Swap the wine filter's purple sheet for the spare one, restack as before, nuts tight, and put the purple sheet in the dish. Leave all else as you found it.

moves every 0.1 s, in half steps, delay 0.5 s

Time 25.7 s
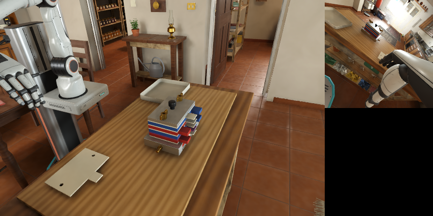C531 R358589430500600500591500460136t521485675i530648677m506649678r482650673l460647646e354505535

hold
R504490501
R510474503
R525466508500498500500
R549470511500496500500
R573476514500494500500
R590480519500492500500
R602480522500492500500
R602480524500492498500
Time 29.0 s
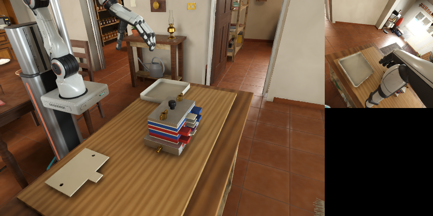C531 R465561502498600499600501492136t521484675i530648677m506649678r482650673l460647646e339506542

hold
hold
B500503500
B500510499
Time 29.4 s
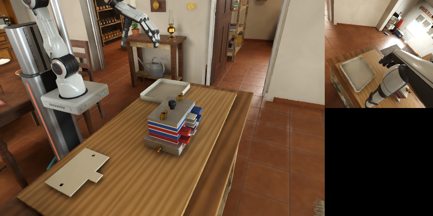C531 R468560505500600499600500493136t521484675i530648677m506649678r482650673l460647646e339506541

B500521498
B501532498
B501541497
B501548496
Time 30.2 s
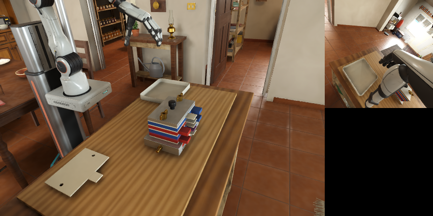C531 R473560516500600500600500492136t521484675i530648677m506649678r482650673l460647646e345506553

B501566495
B502564495
B502561495
B501556496
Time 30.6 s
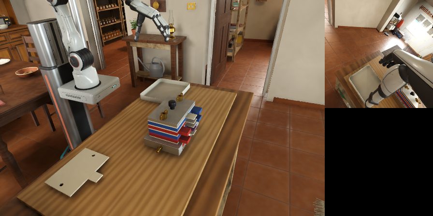C531 R484560538500600500600500491136t521484675i530648677m506649678r482650673l460647646e356506577

B501552496
B501545497
B501536497
B500526498
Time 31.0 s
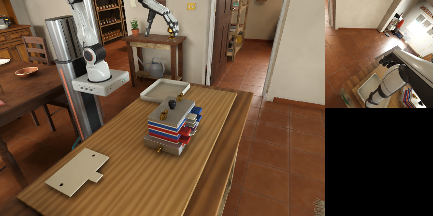C531 R496560562500600500599500489136t521484675i530648677m506649678r482650673l460647646e369506602

B500515499
hold
B500503496
B500508489
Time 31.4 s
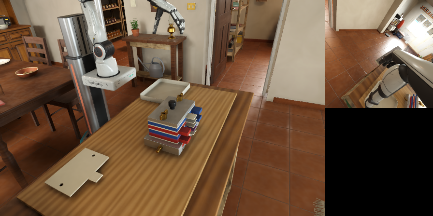C531 R504560577500600500599500489136t521484675i530648677m506649678r482650673l460647646e377506617

B500515482
B501520476
B501525469
B501531462
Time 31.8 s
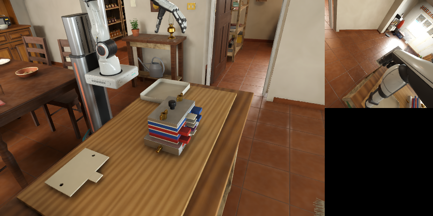C531 R506560581500600500599500488136t521484675i530648677m506649678r482650673l460647646e380506624

B501536457
B502540451
B502543446
B503548439
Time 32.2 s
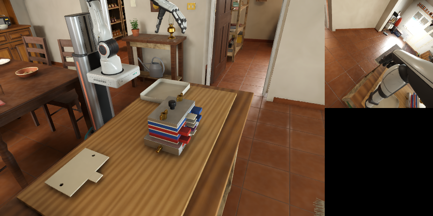C531 R507560580500600500598500482136t521484675i530648677m506649678r482650673l460647646e383506628

B503552436
B503555433
B504557428
B505560424
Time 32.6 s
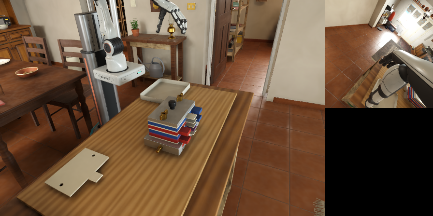C531 R508560576500600500594500466136t521484675i530648677m506649678r482650673l460647646e394506645

B505562422
B504565419
B504567418
B505567417
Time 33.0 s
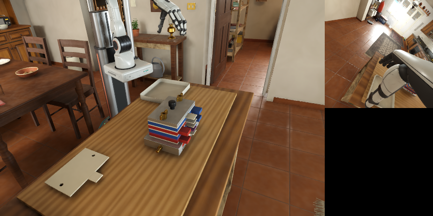C531 R508560571500600500585500447136t521484675i530648677m506649678r482650673l460647646e412506663

B506566417
B506566417
B505566418
B504564420
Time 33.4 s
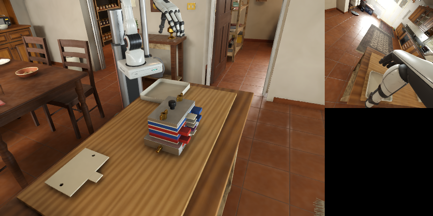C531 R507560566500600500572500431136t521484675i530648677m506649678r482650673l460647646e429506674

B504563421
B504561424
B504558428
B504555431
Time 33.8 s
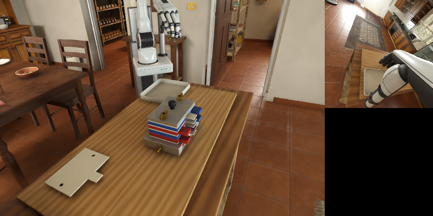C531 R506560560500600500552500415136t521484675i530648677m506649678r482650673l460647646e457506685

B503552435
B503548441
B502544445
B502540449
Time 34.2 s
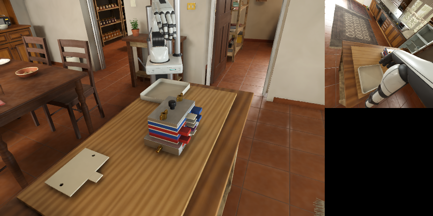C531 R502560555500600500528500404136t521484675i530648677m506649678r482650673l460647646e491506688

B501535456
B501531462
B501525469
B501521474
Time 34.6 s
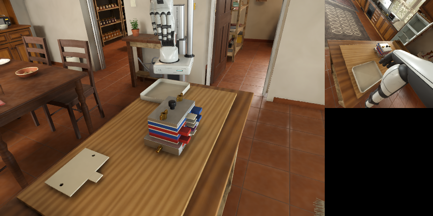C531 R498560552500600500509500400136t521484675i530648677m506649678r482650673l460647646e513506684

B500515481
B500509488
B500504495
B500504499
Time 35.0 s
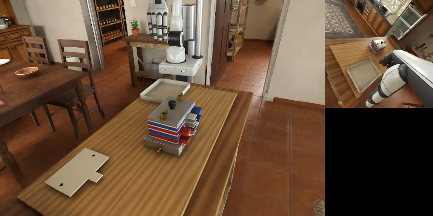C531 R496560550500600500497500400136t521484675i530648677m506649678r482650673l460647646e526506680

B500509501
B500517501
B500524501
B500531500
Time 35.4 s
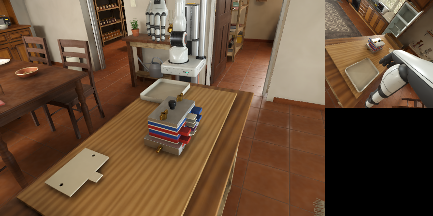C531 R495560550500600500493500400136t521484675i530648677m506649678r482650673l460647646e531506678

B500537500
B500543501
B500548501
B500554501
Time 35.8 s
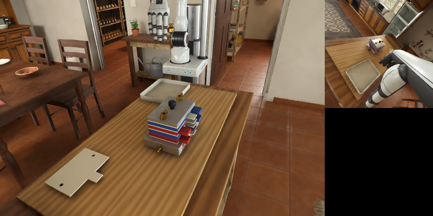C531 R501560547500600500493500400136t521484675i530648677m506649678r482650673l460647646e537506675

B500558501
B500561501
B500566501
B500567501
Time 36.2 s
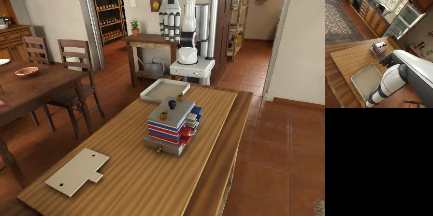C531 R518560540500600500493500400136t521484675i530648677m506649678r482650673l460647646e554506668

B500570501
B500571501
B500571502
B500572502
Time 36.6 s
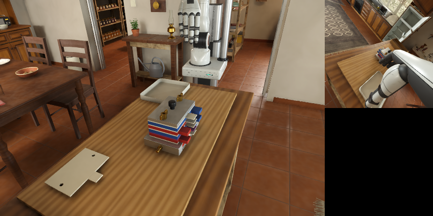C531 R540560530500600500493500400136t521484675i530648677m506649678r482650673l460647646e572506660

B500570501
B500568501
B499565501
B499562501
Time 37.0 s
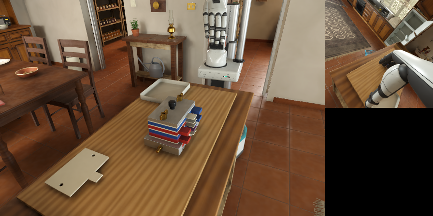C531 R572560516500600500494500400136t521484675i530648677m506649678r482650673l460647646e607506645

B500558501
B501553501
B500549501
B500543501
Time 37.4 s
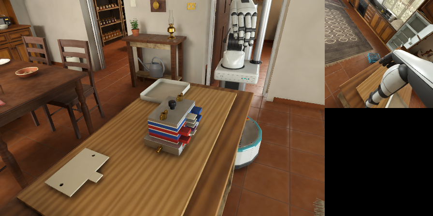C531 R601560504500600500494500400136t521484675i530648677m506649678r482650673l460647646e635506633

B500537501
B500531500
B500524500
B500517500
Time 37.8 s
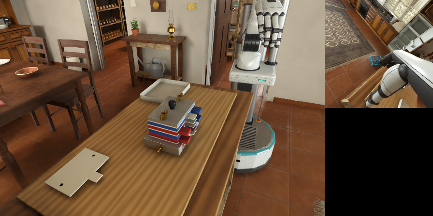C531 R624561494500600500495500400136t521484675i530648677m506649678r482650673l460647646e657506623

B500510500
hold
B500503496
B500508489
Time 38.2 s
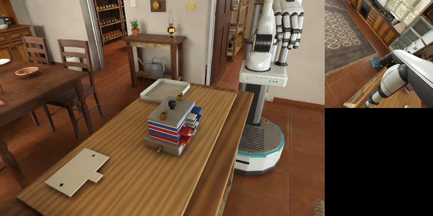C531 R636560489500600500495500400136t521484675i530648677m506649678r482650673l460647646e668506619

B500515482
B501521476
B502526469
B502530463
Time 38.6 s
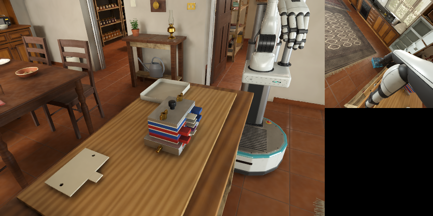C531 R639560488500600500495500400136t521484675i530648677m506649678r482650673l460647646e673506617

B502535457
B502539452
B503543446
B504548440
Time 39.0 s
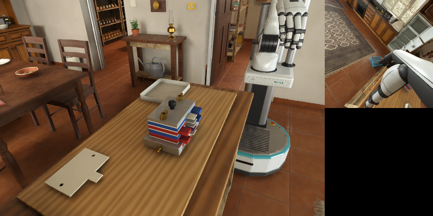C531 R637560487500600500487500401136t521484675i530648677m506649678r482650673l460647646e680506613

B504550438
B505555432
B505557429
B505561424
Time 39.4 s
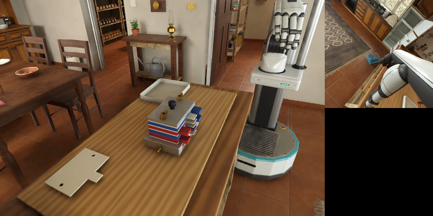C531 R633560486500600500472500404136t521484675i530648677m506649678r482650673l460647646e695506604

B506562423
B506563421
B506565419
B506567417
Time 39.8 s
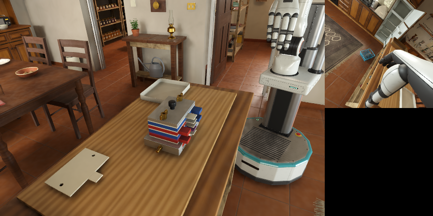C531 R628560485500600500453500412136t521484675i530648677m506649678r482650673l460647646e713506587

B507568416
B507567417
B507566418
B506565420
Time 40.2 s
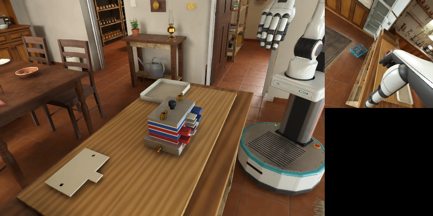C531 R622560485500600500433500425136t521484675i530648677m506649678r482650673l460647646e729506564

B506564420
B506562422
B506561424
B508560425
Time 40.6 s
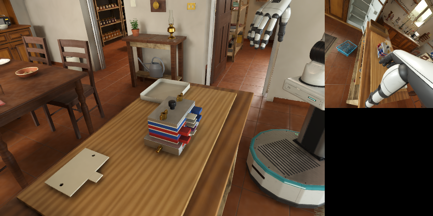C531 R616560486500600500417500445136t521484675i530648677m506649678r482650673l460647646e739506536

B505557432
B503551438
B503545443
B503542447
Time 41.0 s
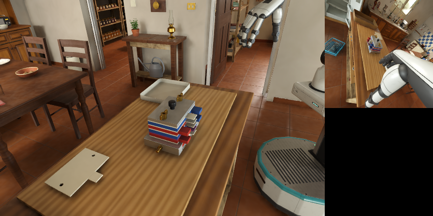C531 R608561492501600499406501467136t521484675i530649677m506649678r482650673l460647646e743506509

B503538452
B502534456
B501529464
B501525469
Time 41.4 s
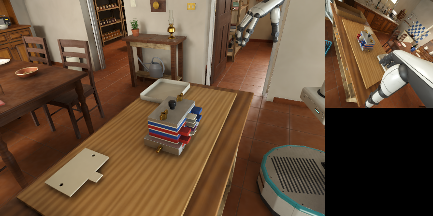C531 R606560493500600500401500486136t521484675i530649677m506649678r482650673l460647646e741507485

B501519476
B501514483
B500509490
B500503496
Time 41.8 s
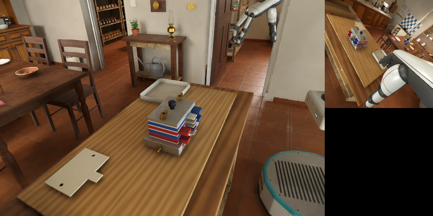C531 R604560496500600500400500499136t521484675i530649677m506649678r482650673l460647646e737507469

hold
hold
hold
hold
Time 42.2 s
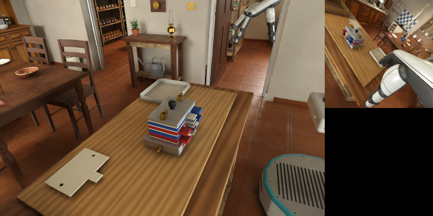C531 R603560497500600500400500505136t521484675i530649677m506649678r482650673l460647646e734507463

B500502500
B502507499
B504514499
B506521499
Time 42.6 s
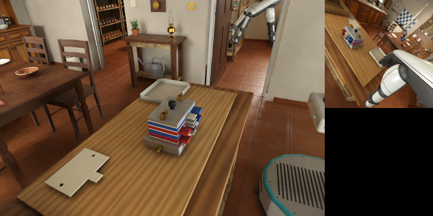C531 R603560497500600500400500505136t521484675i530649677m506649678r482650673l460647646e734507463

R501502494 B508528498
B511537496
B513544495
B513547496
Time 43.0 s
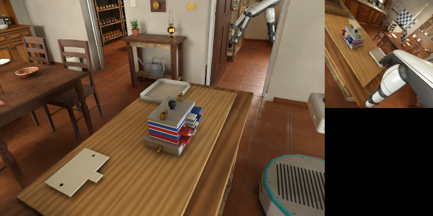C531 R601560495500600500400500505136t521484675i530649677m506649678r482650673l460647646e732507461

B514550496
B515554496
B517559496
B518561496
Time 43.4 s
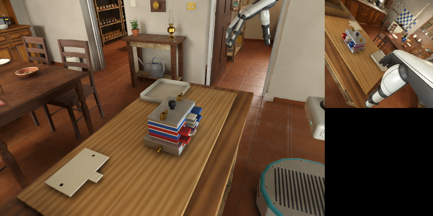C531 R591560483500600500400500506136t521484675i530649677m506649678r482650673l460647646e724507447

B519564495
B519567495
B519568495
B520568494
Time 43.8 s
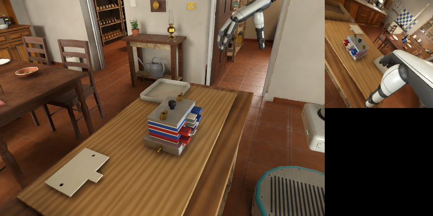C531 R576560465500600500400500507136t521484675i530649677m506649678r482650673l460647646e709507427

B519566494
B518565494
B517562495
B517560495
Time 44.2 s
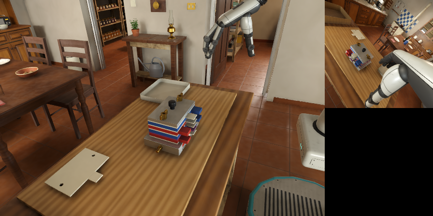C531 R557560444500600500400500509136t521484675i530649677m506649678r482650673l460647646e689507404

B515556496
B513551497
B511546498
B510539498
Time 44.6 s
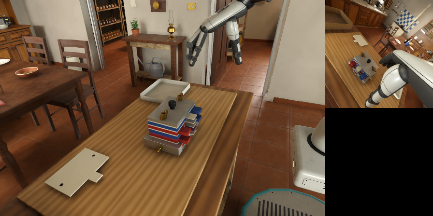C531 R539560425500600500401500511136t521484675i530649677m506649678r482650673l460647646e668507382

B510533497
B510527497
B508520498
B505514499
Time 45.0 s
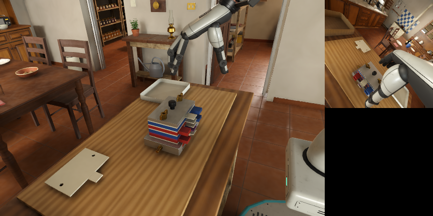C531 R523560407500600500401500512136t521484675i530649677m506649678r482650673l460647646e650506365

hold
hold
hold
hold
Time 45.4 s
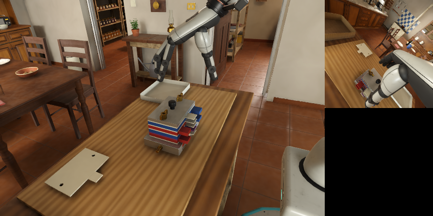C531 R514561399501600500401501512136t521484675i530649677m506649678r482650673l460647646e640506356

hold
R502502500
R502512500e500514500
R502528502e500530500
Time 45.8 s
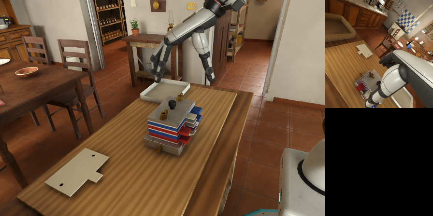C531 R513560398500600500401500512136t521484675i530649677m506649678r482650673l460647646e639506355

R500542500e500540500
R500550500e500542500
R502548500e500542500
R502540502e500540500
R502536500e500540500
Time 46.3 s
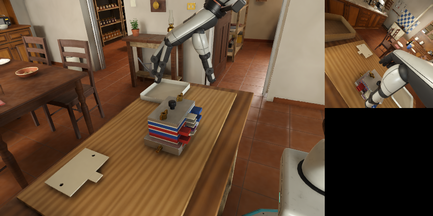C531 R513563398500600500401500512136t521484675i530649677m506649678r482650673l460647646e639509355

R500538500e500540500
R500532500e500540500
R502516500e498530500
R502502500
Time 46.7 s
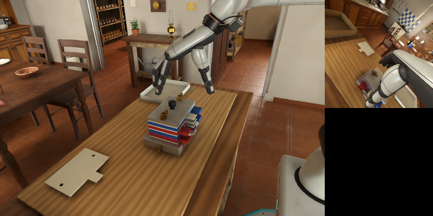C531 R513573398500600500401500512136t521484675i530649677m506649678r482650673l460647646e639518355

hold
hold
hold
hold
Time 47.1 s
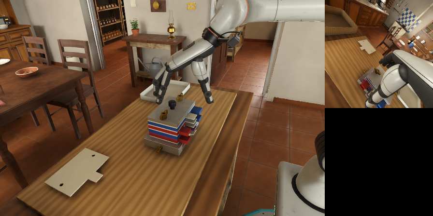C531 R513581398500600500401500512136t521484675i530649677m506649678r482650673l460647646e639527355

hold
Ri501500500m501500500r500482502l500495503
Ri503500500m502500500r500445491l503462510
Ri503500500m503500500r502414454l509421491
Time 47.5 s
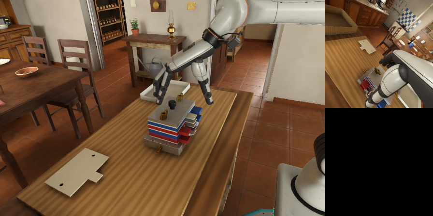C531 R513581398500600500401500512136t521484675i530649677m506649678r482650673l460647646e639527355

Ri503500500r504430429l510416449
Rr502469438l505451434
Rr501494471l501489451
Rr501499493l500501484
Rt500501500i500497501m500499500r501500494l501501494
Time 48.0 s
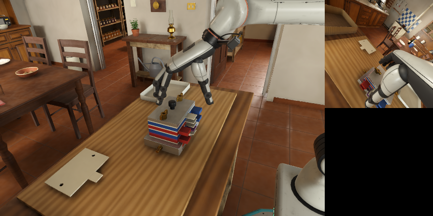C531 R513581398500600500401500512136t521484675i532648677m507649678r482609670l462622655e639527355

R487504506500498500500t500506502i500491501m500493500l501501497
R468510514500496500500t500511501i500486501m500488500
R445520521500494500500t500515501i500488500m500488500
R425526528500494502500t500512500i500490500m500488500
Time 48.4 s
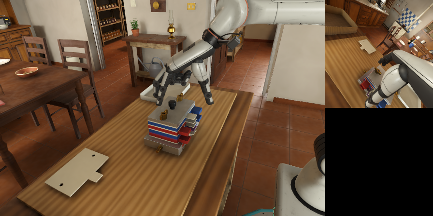C531 R513581398500600500401500513136t521484675i534648677m509649678r485557600l469554591e639527355

R430524527500494502500t500510500i500489500m500488500
R449518519500494502500t500512500i500489500m500488500
R472508512t500512500i500490500m500488500
Rt500511500i500489500m500488500
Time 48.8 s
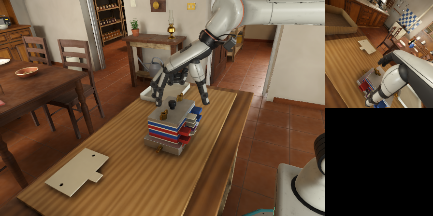C531 R508582400501600500401501510123t521493677i534636678m509640678r486557595l470555585e632526358

Rt500510500i500489500m500488500
Rt500509500i500488500m500488500
Rt500509500i500488500m500488500
Rt500509500i500487500m500488500
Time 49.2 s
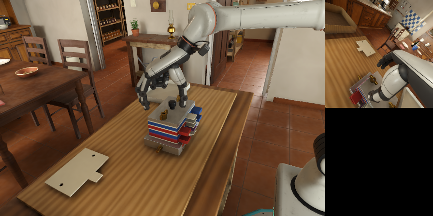C531 R495587405501600500400501506094t522508677i534622678m509625678r486557594l470556585e620525364

Rt500510500i500487500m500488500
R504496501t500510500i500493500m500488500
Rt500511500i500494500m500495500
Rt500507500i500498500
